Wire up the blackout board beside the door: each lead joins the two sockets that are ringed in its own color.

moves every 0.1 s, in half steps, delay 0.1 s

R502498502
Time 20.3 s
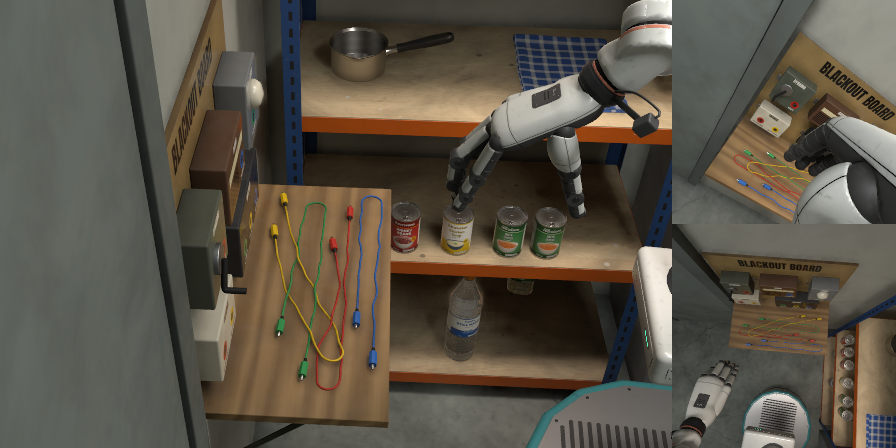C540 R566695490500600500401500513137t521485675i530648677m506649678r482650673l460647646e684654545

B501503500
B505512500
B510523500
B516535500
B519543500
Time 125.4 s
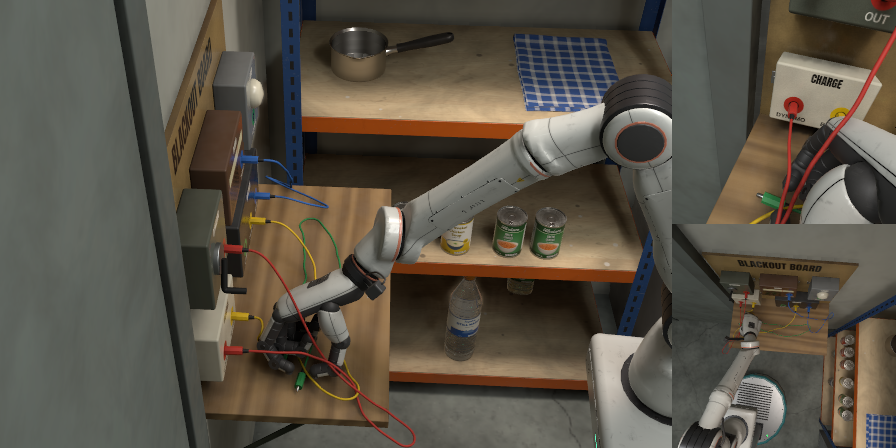C540 R487787487492592461402500518011t524543655i525589656m509562606r486557594l469556585e602664492

hold
hold
hold
hold
R500490502500502502500t500501499i500498499
R500482502498504502500t501503498i501496498m500500498r500500498l501500498
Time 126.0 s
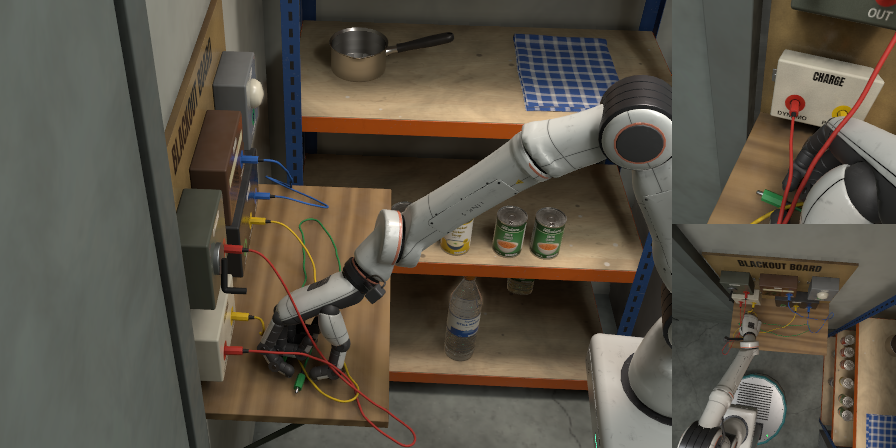C540 R487787487492592460402500519011t524543655i525590657m509562606r486557594l469556585e602664492

R500476498500504502500t501506498i501494498m500499495r500500496l501500496
R500474490500502504500t501506498i501495498r500500496
R497480478500500504500m500500495r500500496l501501496
R493492470502500504500t500503499i500498499m500500495r500500496l501501496
R493510472502500506500t499496502i499504502m500500503r500500503l500500503
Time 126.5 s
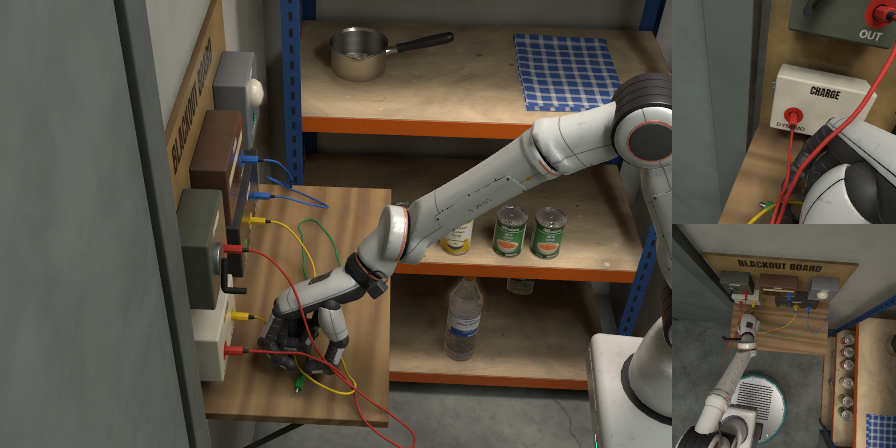C540 R486782483488591460402497521001t525550652i526583654m509561599r486557589l470556580e605662490

R497520480502500508500t499494503m500500503r500500503l500498504
R500516492t499494503m500500503r500500503
Rm499500503r500500503l500500502
hold
R502498500m500501503
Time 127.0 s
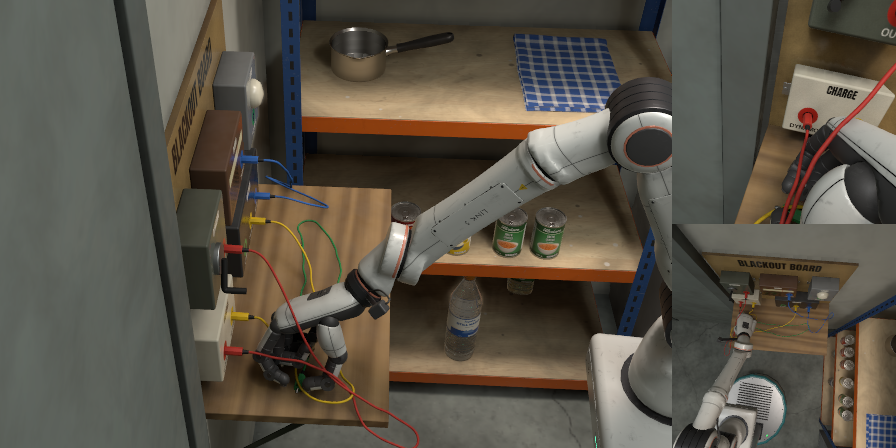C540 R484785480485591461402493521009t524544655i525587656m509561603r486556593l470555584e603663489

R502498502t501498499i500503500m500501502
R506496506t500495499i499507500
R510494512
R515492522500500496500t500497500
R517494531498500490500
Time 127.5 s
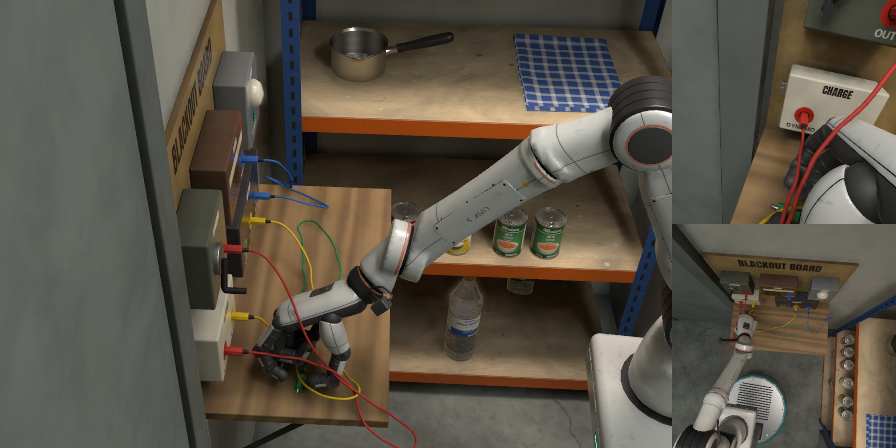C540 R486785483486591461402494521018t524539655i524594656m509562605r486557594l470556584e604662490

R519494537496500486500
R521494539495500482500
R521494535495498478500
R521494533495498474500
R519496525497500476500
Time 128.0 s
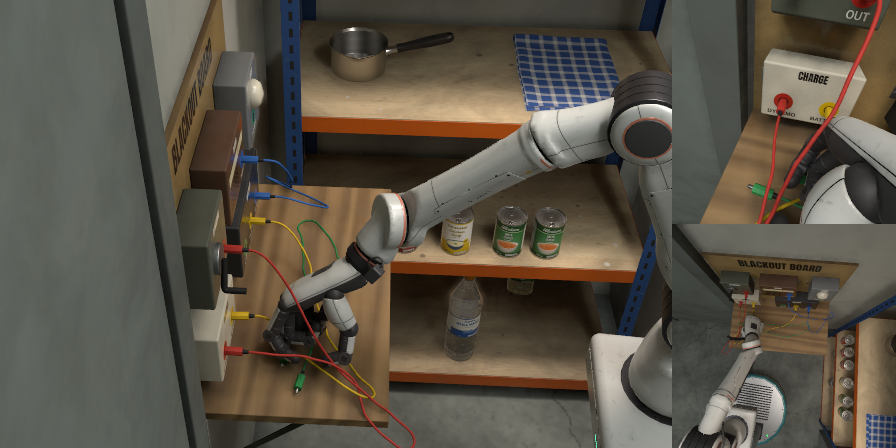C540 R493783493505590457403515521018t524539655i524595656m509562605r486557594l470556584e604663494

R516496516498500484500
R508498506498500492500
R504498502500500496500
hold
hold
